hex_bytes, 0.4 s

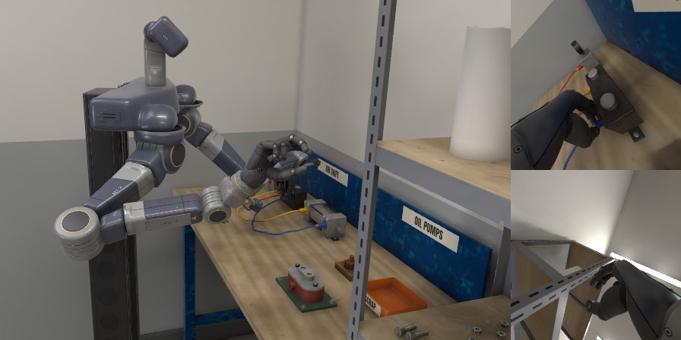R 110 276 1042, 78 -19 -59, 17 -85 50, 26, tips 15 27 124, 24 68 125, 7 68 125, -10 40 66, -21 39 60. L 153 693 1995, 1 100 1, 33 0 -94, 4, tips 6 -37 122, 24 -58 126, 6 -55 126, -9 -40 59, -21 -40 53. Base. Camera 745, 1 28 96, 100 -3 0

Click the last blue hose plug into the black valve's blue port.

8147FF811800800800BBA80080080080080080080080080080080080080080080071E79280B8167A97A6FFF8008008007F78197FA8008008007F57EA7E97FC7F27F480B8017F3
